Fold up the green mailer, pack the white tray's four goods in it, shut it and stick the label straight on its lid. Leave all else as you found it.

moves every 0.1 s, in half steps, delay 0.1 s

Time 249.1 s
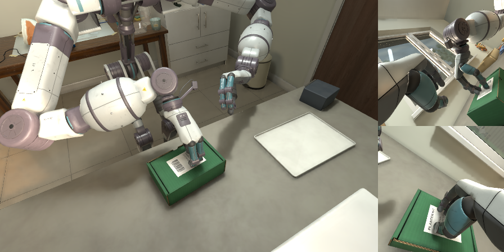C543 R497636362503600494542493410029t522534653i530583655m506583655e372605363 L529611391485551415543581541026t521465653i529419655m506419654e588578549

R516514512
R507514506t505496501
hold
Rt504496501
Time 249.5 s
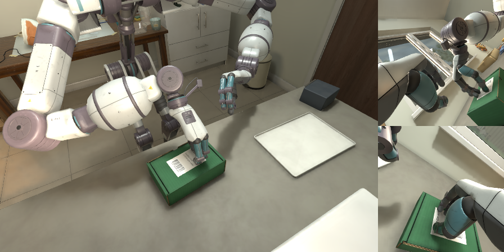C543 R500636364503600494542493409031t524532653i530583655m506583655e376606363 L529611391485551415543581541026t521465653i529419655m506419654e588578549

R502510500t503494501i500502500m500502500
R502488500t502490501i500505500m500505500
R495462497t501486501i500509500m500509500
R469444485500498500500t498488500i500511500m500511500
R439446470502496502500t496493499i500510500m500510500e436452484
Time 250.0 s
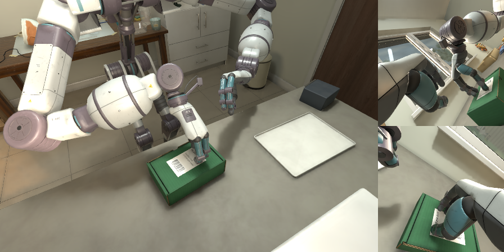C543 R500633364503600494542493410044t526524654i530588655m506588655e377606362 L529611391485551415543581541026t521465653i529419655m506419654e588578549

R417456461502494502500t496498499e407444487
R410460455504494501500e392442496
R408466455504494501500e388442505
R408464453504494501500e389434510
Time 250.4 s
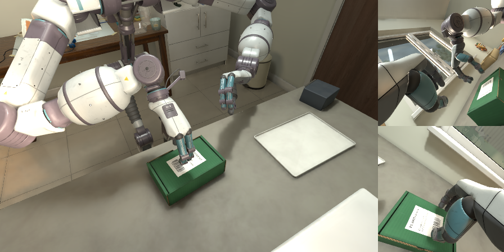C543 R485623357503600495545494411060t522518653i530598655m506598655e360596360 L529611391485551415543581541026t521465653i529419655m506419654e588578549

R408466455503492503500
R408464455503494503500
R408462453503494503500
R408464453506494501500
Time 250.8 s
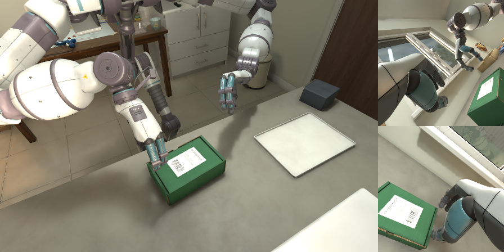C543 R466616347501600497550496413060t522518653i530598655m506598655e337582363 L529611391485551415543581541026t521465653i529419655m506419654e588578549

R408466455506494501500
R413468458504494501500
R445478471
R478492489
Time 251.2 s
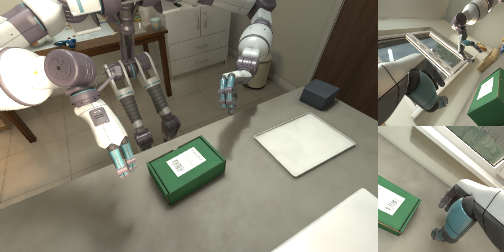C543 R447609338500600500554500416060t522518653i530598655m506598655e317565371 L529611391485551415543581541026t521465653i529419655m506419654e588578549

hold
hold
hold
R500500500
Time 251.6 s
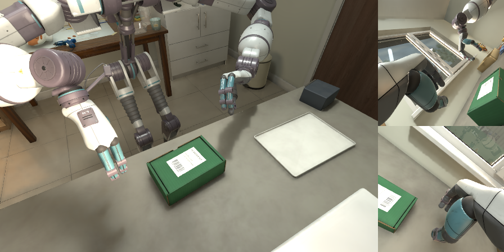C543 R445608336500600500554500416060t521518653i530598655m506598655e315563372 L529611391485551415543581541026t521465653i529419655m506419654e588578549

R521510509498500500500t500505500i500496500m500496500e519514488
R558530525496502499500t500509500i500492500m500493500e551550473
R590548537495502497500t500512500i500490500m500490500e582580463
R601554541493502496500t500511500i500489500m500489500e594592466
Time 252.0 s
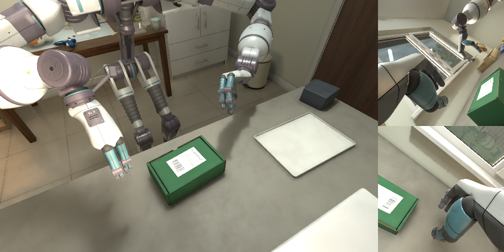C543 R449610339501600499554499416052t521522653i530594655m506595655e319567370 L529611391485551415543581541026t521465653i529419655m506419654e588578549

R601552543493502496500t500503500i500494500m500494500e599592471
R597548544493502496500t500502500i500496500m500495500e601586478
R589552541493502496500i500497500m500499500e595578487
R578554536495502497500t500508499i500493499m500497499
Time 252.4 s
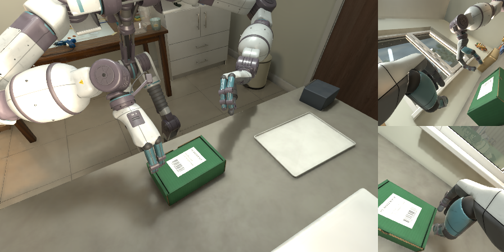C543 R470620347503600495552494415034t521530653i530585655m506585655e339585364 L529611391485551415543581541026t521465653i529419655m506419654e588578549

R562556533t500502500i500499500m500499500
R545558527t500501500
R529550519i500503500
R512532509498500500500
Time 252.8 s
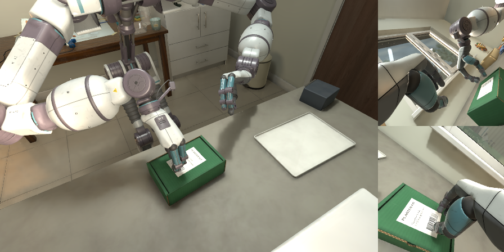C543 R484632354505600492551491415028t522534653i530582655m506583655e353598364 L529611391485551415543581541026t521465653i529419655m506419654e588578549

R503520503
R500514500
R497516497
R489516493
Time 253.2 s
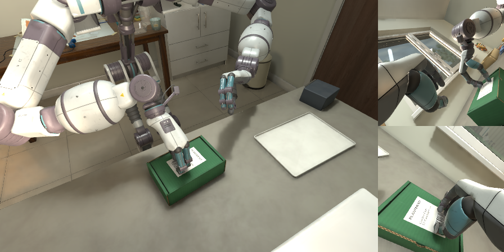C543 R485636355505600492551490415029t521534653i530583655m506583655e355601365 L529611392485551415543581541026t521465653i529419655m506419654e588578549

R484514488e479490501
R483514486t499498501
R483514486t496497501
R481514485t494497501
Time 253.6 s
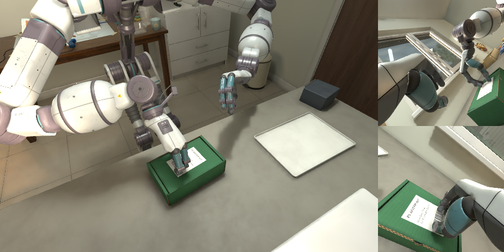C543 R484636354505600492551491415029t526534653i530583655m506583655e352599365 L529611392485551415543581541026t521465653i529419655m506419654e588578549

R482514488t492497501
Rt491496501
Rt490496501
Rt489495500
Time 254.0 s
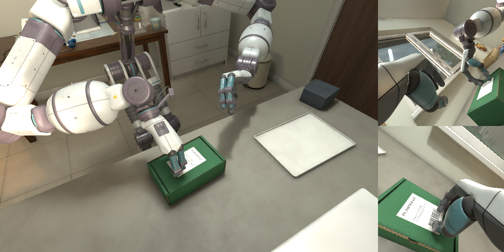C543 R481636353505600493551491414028t526535653i530583655m506583655e350598365 L529611392485551415543581541026t521465653i529419655m506419654e588578549

Rt489494500
R495500495t490491500i500503500m500503500
R493474494t491486500i500507500m500507500
R478448487500498502500t495483500i500510500m500510500
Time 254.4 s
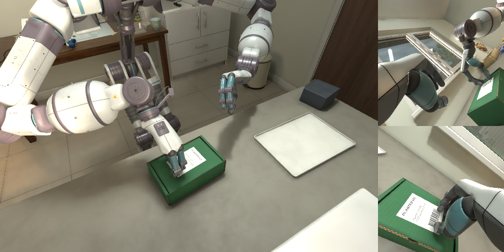C543 R481636353505600493551491414031t519532653i530583655m506584655e350598365 L529611392485551415543581541026t521465653i529419655m506419654e588578549

R453432479502498502500t504490500i500511500m500511500e455444490
R429434470503498503500t506495500i500509500m500509500e427426498
R416440465505498503500t506499500e412420507
R409446459507498504500
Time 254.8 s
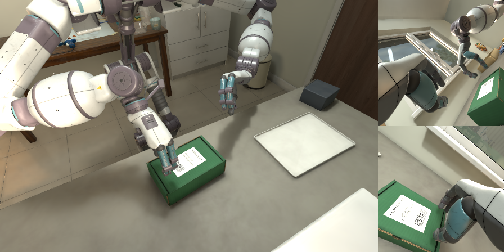C543 R473624349503600493552492415058t518518653i530596655m506596655e342588364 L529611391485551415543581541026t521465653i529419655m506419654e588577549

R409448459507498504500
R409446459507498504500t501500500
R410444461507498504500
R429456470 L500500500
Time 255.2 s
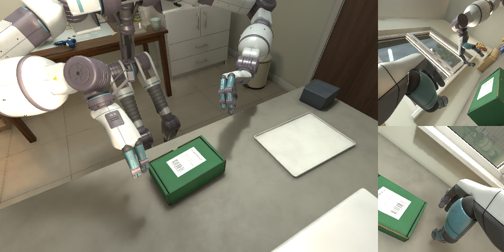C543 R454613340501600498554497416060t521518653i530598655m506598655e323571368 L529611391485551415543581541026t521465653i529419655m506419654e588577549

R463478483
hold
hold
hold
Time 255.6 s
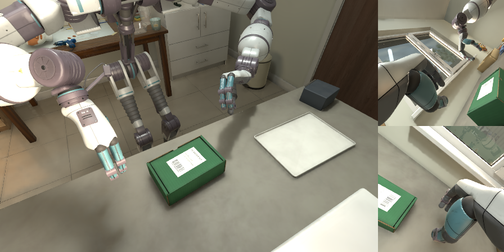C543 R444607337500600500554500416060t521517653i530598655m506598655e314562372 L529611391485551415543581541026t521465653i529419655m506419654e588578549

hold
hold
hold
hold
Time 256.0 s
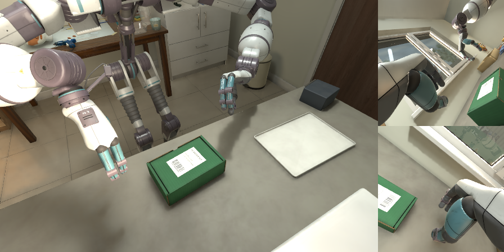C543 R445608336500600500554500416060t521517653i530598655m506598655e315562372 L529611391485551415543581541026t521465653i529419655m506419654e588578549

hold
hold
hold
hold
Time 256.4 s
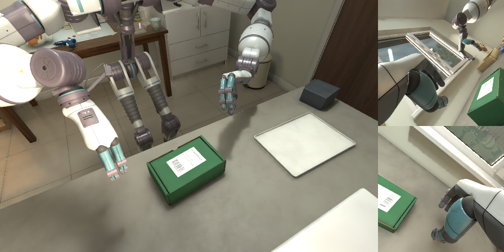C543 R445608336500600500554500416060t521517653i530598655m506598655e315562372 L529611391485551415543581541026t521465653i529419655m506419654e588578549

hold
hold
hold
hold
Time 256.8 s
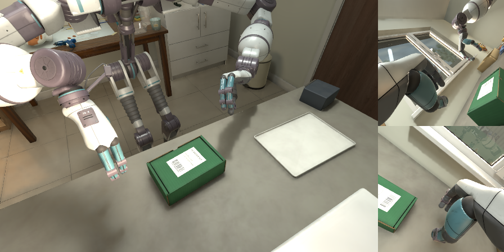C543 R445608336500600500554500416060t521517653i530598655m506598655e315562372 L529611391485551415543581541026t521465653i529419655m506419654e588578549

done
